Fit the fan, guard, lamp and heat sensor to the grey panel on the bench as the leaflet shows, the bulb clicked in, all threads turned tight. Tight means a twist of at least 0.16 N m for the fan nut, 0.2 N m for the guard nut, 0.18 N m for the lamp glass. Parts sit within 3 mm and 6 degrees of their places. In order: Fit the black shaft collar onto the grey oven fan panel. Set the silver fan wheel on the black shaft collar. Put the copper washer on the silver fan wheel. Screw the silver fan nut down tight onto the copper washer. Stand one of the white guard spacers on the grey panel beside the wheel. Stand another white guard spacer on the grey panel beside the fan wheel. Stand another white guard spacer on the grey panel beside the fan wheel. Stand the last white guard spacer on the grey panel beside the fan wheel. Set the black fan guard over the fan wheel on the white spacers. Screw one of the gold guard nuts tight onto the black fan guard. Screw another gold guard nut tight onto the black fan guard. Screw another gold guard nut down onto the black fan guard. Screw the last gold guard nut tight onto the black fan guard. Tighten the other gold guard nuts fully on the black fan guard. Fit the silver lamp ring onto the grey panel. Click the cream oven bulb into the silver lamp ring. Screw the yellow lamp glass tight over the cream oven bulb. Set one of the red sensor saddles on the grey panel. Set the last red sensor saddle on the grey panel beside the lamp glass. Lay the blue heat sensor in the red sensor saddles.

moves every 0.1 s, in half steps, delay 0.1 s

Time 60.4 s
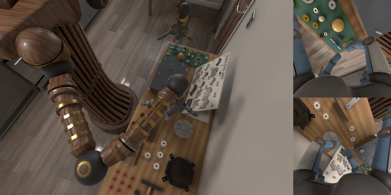C566 R533695318500600500522500598010t500482674i642500661m500511672r358500661e457639249 L562732471500600500479500402026t500524662i646500657m500478662r355500658e507620550

Rt500492505i504500497m500515508r496500497
hold
hold
hold
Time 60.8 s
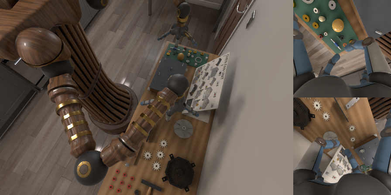C566 R533695318500600500522500598030t500475679i647500657m500525679r353500657e457639249 L562732471500600500479500402028t500524663i646500657m500476663r355500658e507620550

R496498499
R494498498
hold
hold
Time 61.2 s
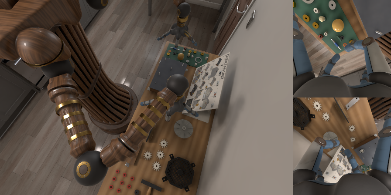C566 R533695318500600500522500598031t500475679i645500659m500525679r355500659e456639249 L562732471500600500479500402028t500524663i646500657m500476663r355500658e507620550

hold
L522498499498498493500
L549494499497494486500
L577492499495488479500
L597490498494484470500
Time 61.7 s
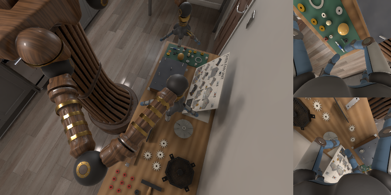C566 R533695318500600500522500598031t500475679i645500659m500525679r355500659e456639249 L570731471507600499482500402028t500524663i646500657m500476663r355500658e507621550

L601492497495482466500
L595496497497484467500
L573514498498486471500
L548532499498488476500
